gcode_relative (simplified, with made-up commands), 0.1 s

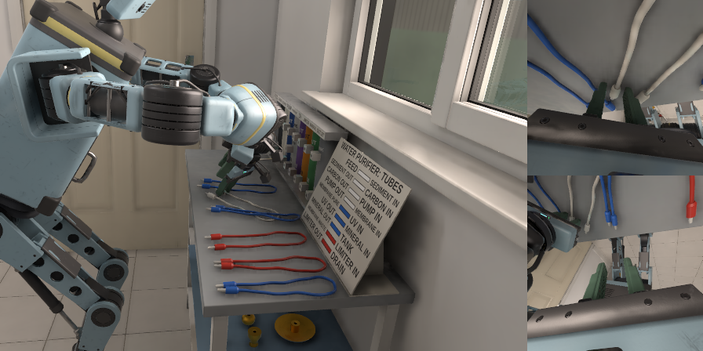R 414 -196 151, -39 46 -80, -22 -89 -40, 28. L 446 -18 15, -35 36 -86, -73 -69 1, 28. Base. Camera 270 -1227 524, 22 91 -35, 97 -21 8

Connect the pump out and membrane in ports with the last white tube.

T2 G91 G1 X0.0 Y0.0 Z0.0 A0.0 B0.0 C0.0 S28.0
